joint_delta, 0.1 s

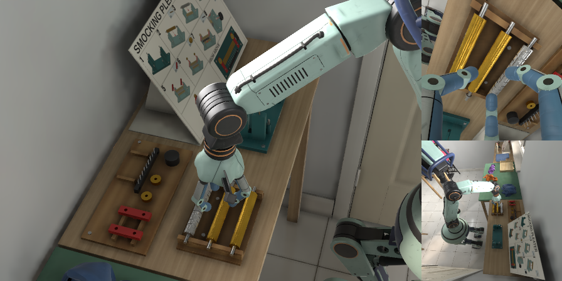R joints -32 10 97 -10 60 36, 422 237 89, 6 0 -100, 100 0 6, 43, tips 0 -30 147, 26 14 146, -26 14 146. Torso joints 81. Base. Camera 171 927 1051, 24 -64 -73, -95 -31 -4

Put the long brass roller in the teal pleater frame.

R502503503500494499501t500500500i500500500m500500500 B500500500
